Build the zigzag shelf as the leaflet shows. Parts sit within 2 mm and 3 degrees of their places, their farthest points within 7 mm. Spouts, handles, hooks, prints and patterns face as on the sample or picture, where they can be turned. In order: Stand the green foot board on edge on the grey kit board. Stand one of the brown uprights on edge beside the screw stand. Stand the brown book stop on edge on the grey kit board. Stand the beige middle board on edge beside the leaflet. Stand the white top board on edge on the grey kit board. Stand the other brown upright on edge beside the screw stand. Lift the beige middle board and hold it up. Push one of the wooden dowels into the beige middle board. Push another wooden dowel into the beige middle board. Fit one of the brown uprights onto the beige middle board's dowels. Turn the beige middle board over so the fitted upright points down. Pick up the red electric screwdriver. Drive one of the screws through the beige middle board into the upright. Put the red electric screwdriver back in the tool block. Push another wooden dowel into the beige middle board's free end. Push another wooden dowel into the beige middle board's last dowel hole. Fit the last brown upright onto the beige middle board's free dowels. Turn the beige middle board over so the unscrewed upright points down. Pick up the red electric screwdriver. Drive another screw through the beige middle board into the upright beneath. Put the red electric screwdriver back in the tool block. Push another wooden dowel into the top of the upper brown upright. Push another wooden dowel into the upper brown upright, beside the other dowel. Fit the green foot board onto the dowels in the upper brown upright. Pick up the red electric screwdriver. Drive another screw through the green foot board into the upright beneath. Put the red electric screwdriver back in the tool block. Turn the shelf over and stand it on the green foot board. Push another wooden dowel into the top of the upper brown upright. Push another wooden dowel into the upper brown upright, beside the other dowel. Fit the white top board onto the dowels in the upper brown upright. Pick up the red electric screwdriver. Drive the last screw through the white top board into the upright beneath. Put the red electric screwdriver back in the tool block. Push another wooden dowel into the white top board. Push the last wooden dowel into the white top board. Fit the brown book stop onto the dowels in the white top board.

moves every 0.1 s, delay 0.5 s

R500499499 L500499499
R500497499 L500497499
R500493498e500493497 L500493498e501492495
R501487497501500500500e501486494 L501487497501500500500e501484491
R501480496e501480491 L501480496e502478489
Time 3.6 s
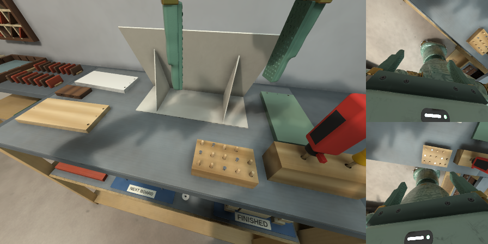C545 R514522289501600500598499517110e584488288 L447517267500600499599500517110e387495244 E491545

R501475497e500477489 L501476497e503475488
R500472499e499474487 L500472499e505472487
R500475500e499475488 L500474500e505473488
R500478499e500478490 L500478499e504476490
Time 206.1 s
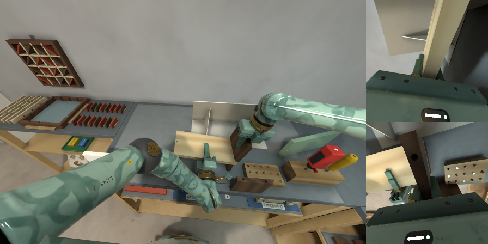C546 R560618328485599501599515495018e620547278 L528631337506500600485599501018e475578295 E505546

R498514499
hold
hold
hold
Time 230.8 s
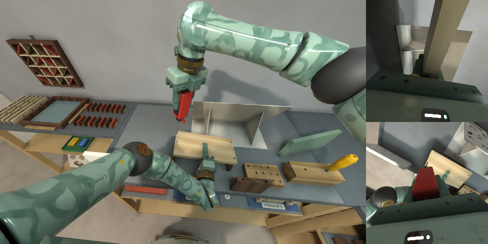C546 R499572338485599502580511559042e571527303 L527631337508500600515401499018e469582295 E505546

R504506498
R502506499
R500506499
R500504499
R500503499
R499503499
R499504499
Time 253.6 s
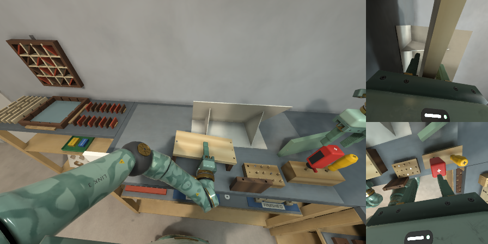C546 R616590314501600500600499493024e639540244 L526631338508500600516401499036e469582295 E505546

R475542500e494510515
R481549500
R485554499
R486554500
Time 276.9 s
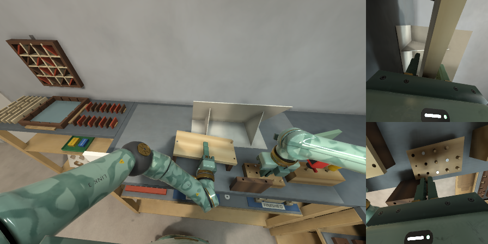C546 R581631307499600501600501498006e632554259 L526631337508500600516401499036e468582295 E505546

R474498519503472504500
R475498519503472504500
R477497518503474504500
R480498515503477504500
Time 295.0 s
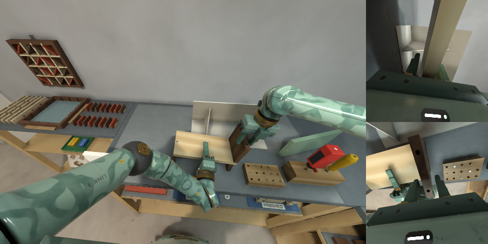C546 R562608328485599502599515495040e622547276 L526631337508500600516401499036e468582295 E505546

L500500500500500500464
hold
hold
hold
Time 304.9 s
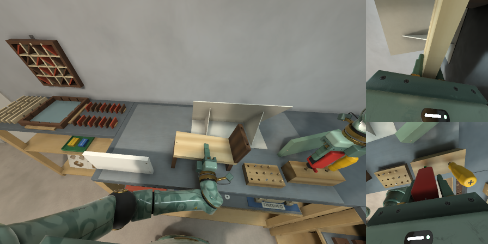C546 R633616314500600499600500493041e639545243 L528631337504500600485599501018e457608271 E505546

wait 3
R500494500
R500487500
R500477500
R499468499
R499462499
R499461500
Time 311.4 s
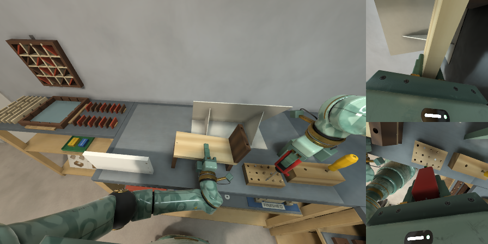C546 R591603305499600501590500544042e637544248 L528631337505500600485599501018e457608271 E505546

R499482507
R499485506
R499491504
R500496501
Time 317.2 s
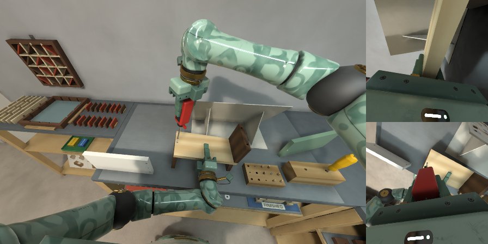C546 R500579336484599502580512559042e574535303 L528631337505500600485599501018e457608271 E505546

hold
hold
hold
R499502500
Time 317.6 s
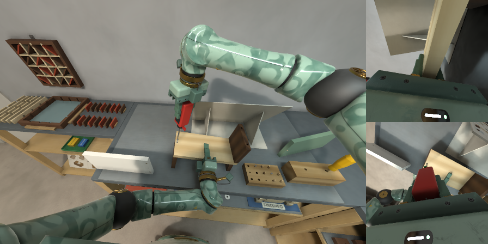C546 R500582336484599502580512559042e574536303 L528631337505500600485599501018e457608271 E505546

R499505500
R499507499
R499508499
R498509500
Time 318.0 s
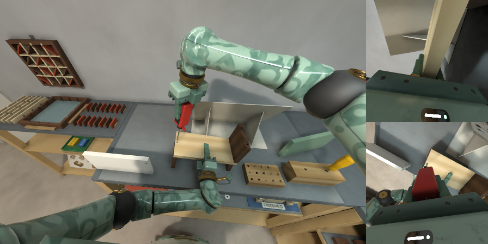C546 R500582336484599502580512559042e574536303 L528631337505500600485599501018e457608271 E505546

R498510500
hold
hold
hold
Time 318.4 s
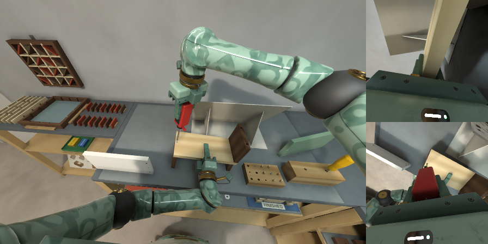C546 R500582337483599503580512559042e574537304 L528631337505500600485599500018e457608271 E505546

hold
R498509500
R498509500
R498509500
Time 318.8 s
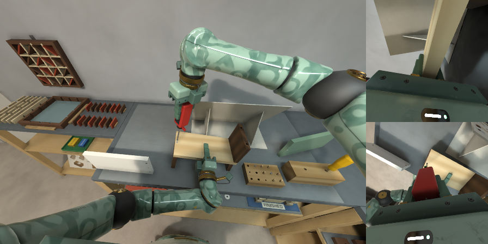C546 R500582337484599502580512559042e574537304 L528631337505500600485599500018e456608271 E505546

R498509500
R498509500
R498509500
R498510500
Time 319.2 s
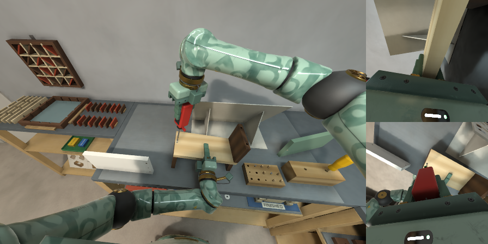C546 R500582337484599502580512559042e573537304 L528631337505500600485599500018e457608271 E505546

hold
hold
R498509500
R498509500
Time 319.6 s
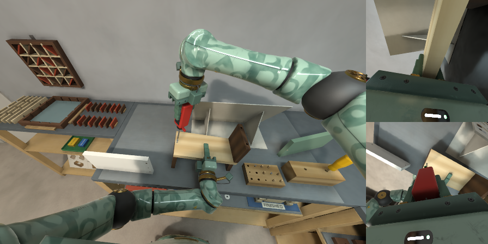C546 R500583337484599502580512559042e573537304 L528631337505500600485599500018e457608271 E505546

R498510500
hold
hold
hold
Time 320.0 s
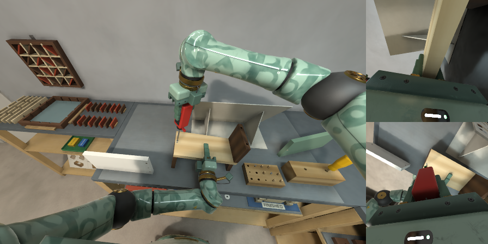C546 R499583337484599502580512559042e573537304 L528631337505500600485599500018e456608271 E505546

R498510500
hold
hold
R498510500
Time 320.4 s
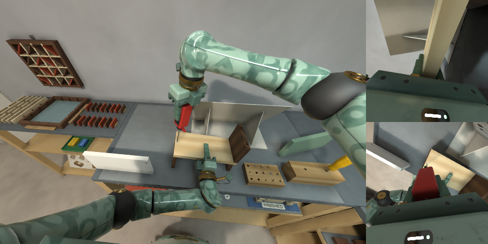C546 R499583337484599502580512559042e573538304 L528631337505500600485599500018e456608271 E505546

hold
R498510500
hold
R498510500
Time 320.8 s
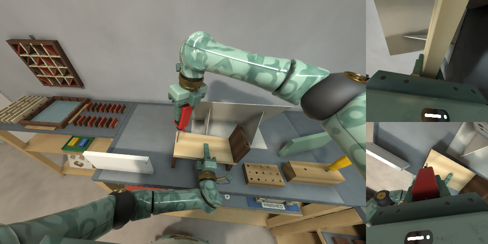C546 R499584337484599502580512559042e573538304 L528631337505500600485599500018e456608271 E505546

R498510500
R498510500
R498510500
R498510500
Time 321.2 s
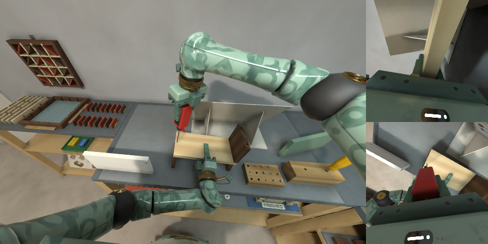C546 R499584337484599502580512559042e573538304 L528631337505500600485599500018e456608271 E505546

R498510500
R498510500
R498510500
R498510500
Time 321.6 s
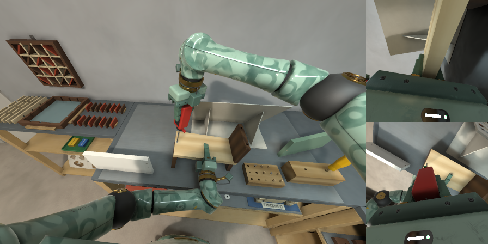C546 R499584337484599502579512560042e573538304 L528631337505500600485599500018e456608271 E505546

R498510500
R498510500
R498511500
hold
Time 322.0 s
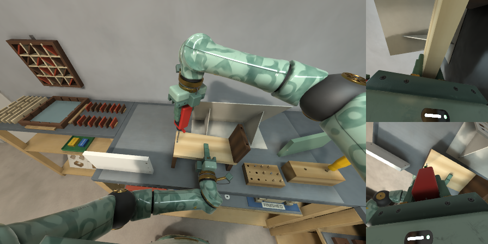C546 R499585337484599502579512560042e573538304 L528631337505500600485599500018e456608271 E505546

R498510500
hold
R498510500
hold
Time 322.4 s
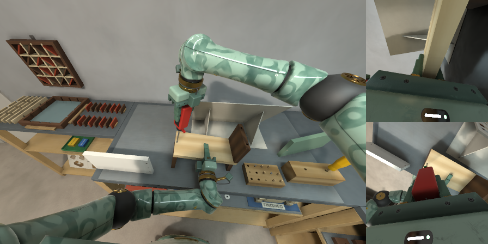C546 R499585337484599502579512560042e573539304 L528631337505500600485599500018e456608271 E505546

R498510500
hold
R498511500
hold
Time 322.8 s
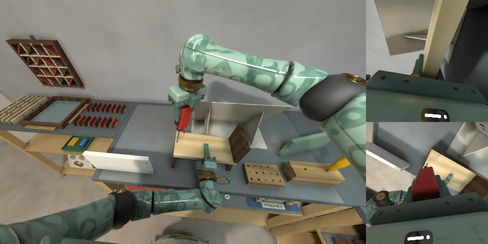C546 R499585337484599502579512560042e573539304 L528631337505500600485599500018e456608271 E505546

hold
hold
hold
hold
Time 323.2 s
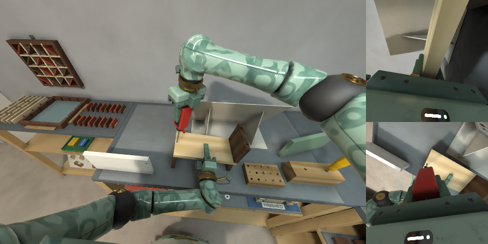C546 R499585337484599502579512560042e573539304 L528631337505500600485599500018e456608271 E505546

hold
hold
R498510500
hold
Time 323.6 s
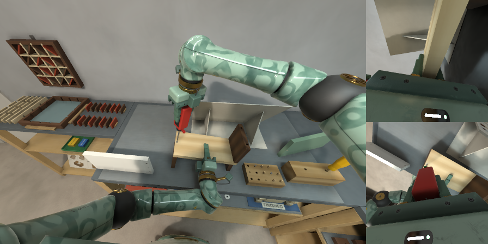C546 R499585337484599502579512560042e573539304 L528631337505500600485599500018e456608271 E505546

R498510500
hold
R498511500
hold
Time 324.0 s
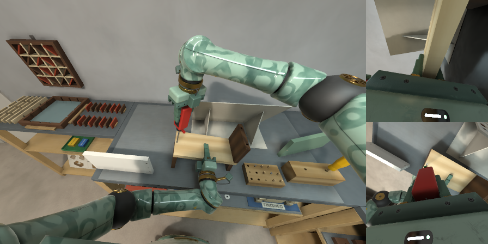C546 R499586337484599502579512560042e573539304 L528631337505500600485599500018e456608271 E505546

R498510500
hold
hold
R498510500
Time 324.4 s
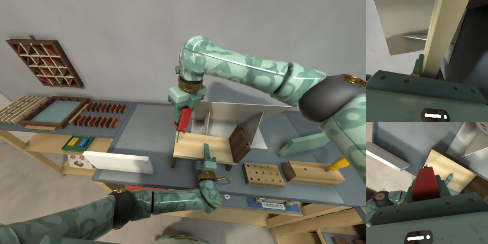C546 R499586337484599502579512560042e573539304 L528631337505500600485599500018e456608271 E505546

hold
R498511500
hold
R498510500
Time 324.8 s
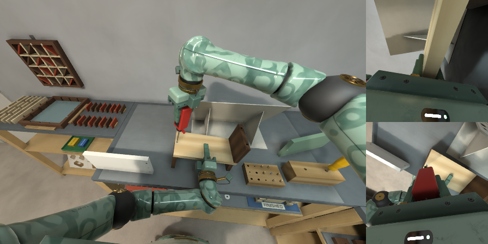C546 R499586337484599502579512560042e573539304 L528631337505500600485599500018e456608271 E505546

hold
hold
R498510500
hold
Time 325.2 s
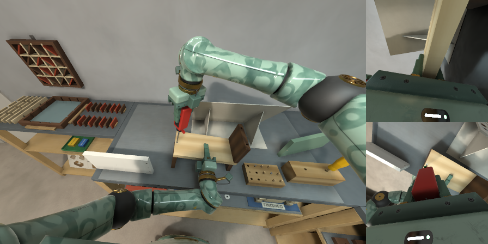C546 R499586337484599502579512560042e573539304 L528631337505500600485599500018e456608271 E505546

R498511500
hold
R498510500
hold
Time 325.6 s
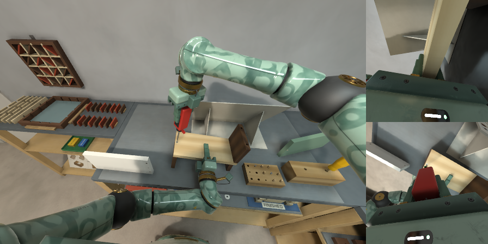C546 R499586337484599502579512560042e573539304 L528631337505500600485599500018e456608271 E505546

hold
hold
R498510500
hold
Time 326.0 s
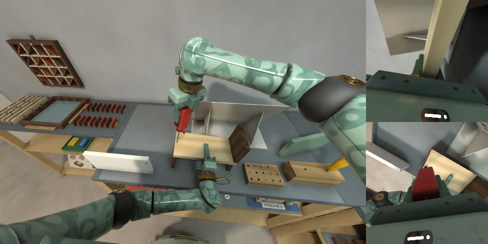C546 R499586337484599502579512560042e573540304 L528631337505500600485599500018e456608271 E505546

hold
R498511500
hold
hold
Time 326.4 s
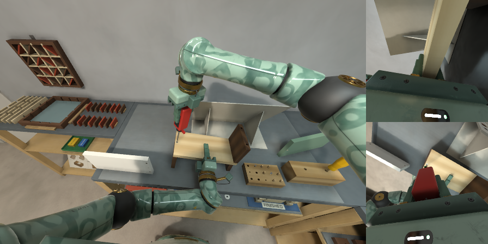C546 R499586337484599502579512560042e573540304 L528631337505500600485599500018e456608271 E505546

hold
R498510500
hold
hold
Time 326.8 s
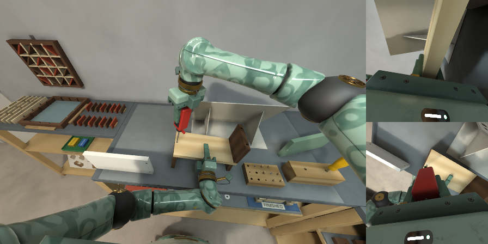C546 R499586337484599502579511560042e573540304 L528631337505500600485599500018e456608271 E505546

hold
hold
R498510500
hold
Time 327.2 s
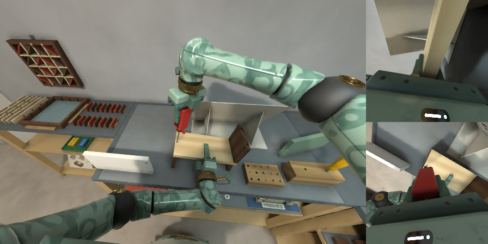C546 R499587337484599502579511560042e573540304 L528631337505500600485599500018e456608271 E505546

R498511500
hold
hold
R498510500
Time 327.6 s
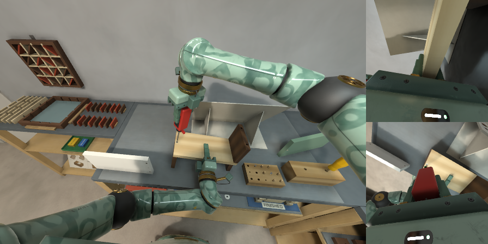C546 R499587337484599502579511560042e573540304 L528631337505500600485599500018e456608271 E505546

hold
hold
R499506500
R500501500
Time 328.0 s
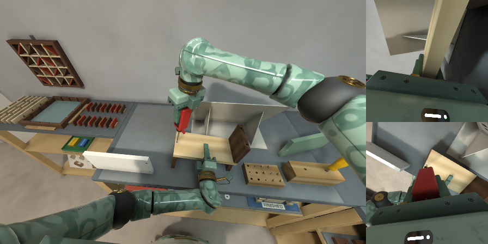C546 R499587337484599502579511560042e573540304 L528631337505500600485599500018e456608271 E505546

R501491499
R503480498
R504473498
R504475498 L499499499501500501500
R502484499
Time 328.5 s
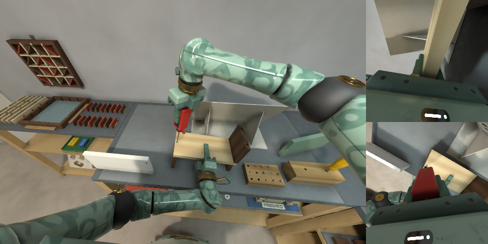C546 R499587337484599502580512559042e573540304 L528631336505500600485599500018e457608271 E505546

hold
hold
hold
hold
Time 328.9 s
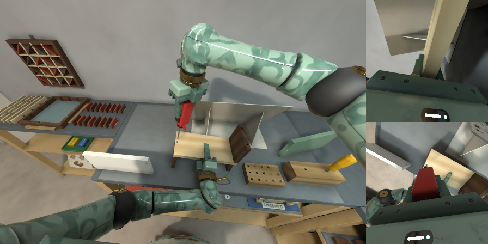C546 R500578336484599502580512559042e574534303 L528630337505500600485599501018e457608271 E505546

hold
R500499499
hold
R500499499
hold
R500499499
hold
R503497498
R509494497500501500500
R519489495500502499500 L500499499500500501518
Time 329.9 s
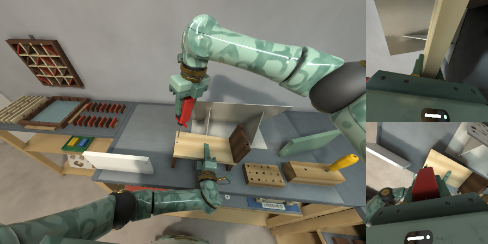C546 R501577336484599502580512559042e574533303 L528631337505500600485599501018e457608271 E505546

R530484493499504499500
R538480492499505499500
R545478491499505499500
R548477491498505499500
R549478490498506499500
R550482490498507498500e537492478
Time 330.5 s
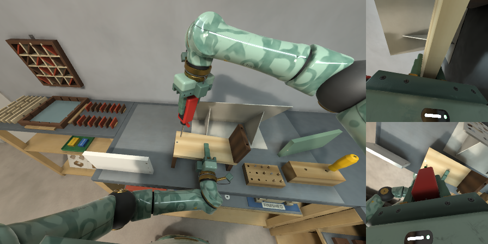C546 R506574335484599502581511557042e582530301 L528630337504500600485599500036e457608271 E505546

R551487489498508498500
R553492490498509498500
R554496490498510498500
R554498489499510497500
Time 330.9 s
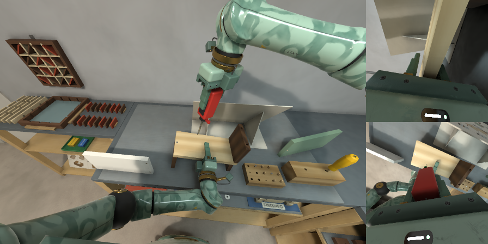C546 R525565332486599502586512550042e597524294 L528630337505500600484599501036e457608271 E505546

R554499489498510497500
R554498489498509498500
R554499490498509498500
R554499490499510497500
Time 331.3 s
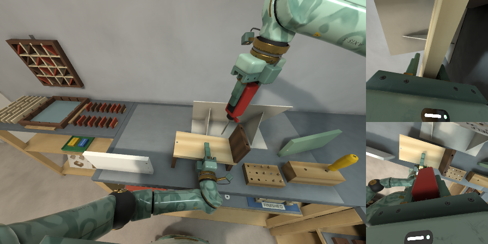C546 R550561328489599501592510537042e612523284 L528631337505500600484599501036e457608271 E505546

R554499490499510497500
R552501490499510498500
R551506490499509498500
R548514491499508498500
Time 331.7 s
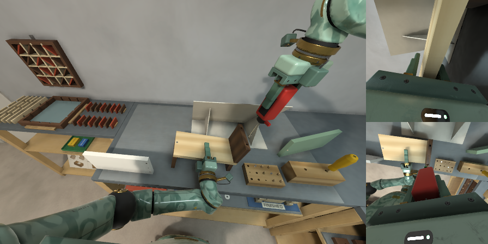C546 R570561325492600501596508526042e625524271 L528631337505500600484599501036e457608271 E505546

R544523492499507498500
R541530493500506498500
R538535493500505498500
R537537492500504499500
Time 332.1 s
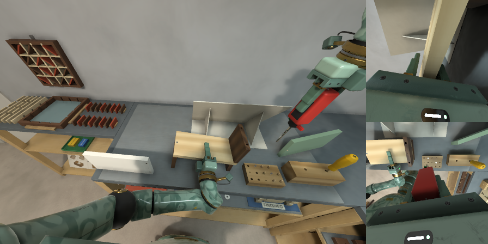C546 R593562321495600500599505512042e632526259 L528631337505500600484599501036e457608271 E505546

R537537493500504499500
R535535493500505499500
R532532494500504499500
R525526495500503499500
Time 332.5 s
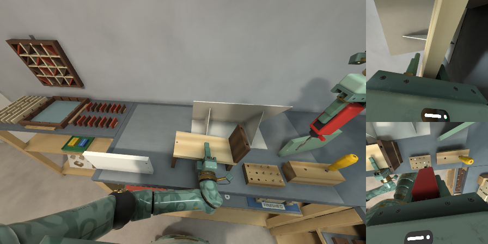C546 R611573318498600500600502502042e637533250 L528631337505500600484599501036e457608271 E505546

R517518497500502499500
R509509498500501499500
R504502499
hold
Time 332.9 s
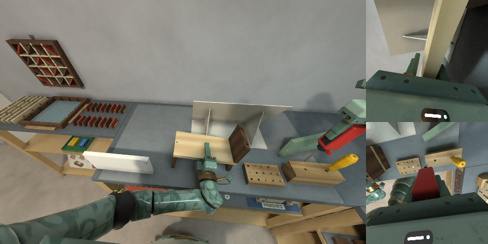C546 R627589315499600499600501496042e639539243 L528631337505500600484599501036e457608271 E505546

hold
hold
hold
hold
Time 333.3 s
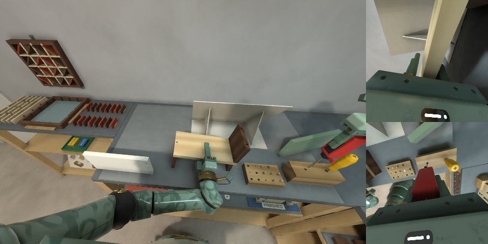C546 R633596314500600499600500494042e639540242 L528631337505500600484599501036e457608271 E505546

hold
hold
hold
R499498500 L499500500
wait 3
R499503499501501500500
R499507499
R500509499
R500508499501500500500
R499507499
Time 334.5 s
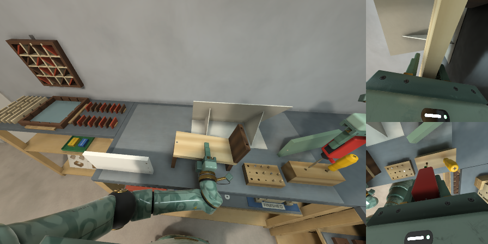C546 R633596314500600499600500494042e639540242 L527631337505500600484599501036e457608271 E505546

R499505499
R499502500
R500500500
hold
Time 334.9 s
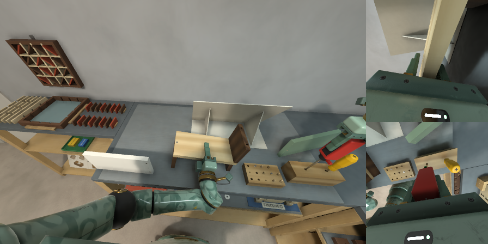C546 R633600314500600501600500493042e639541241 L527631337505500600484599501036e457608271 E505546

hold
R499505499
R499513500
R500521500
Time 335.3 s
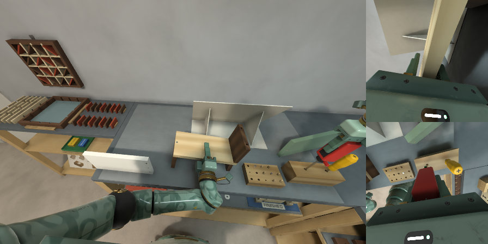C546 R633602314500600501600500493042e639541241 L527631337505500600484599501036e457608271 E505546

R500523500
R500522499
R499517499
R499511500
R500505500
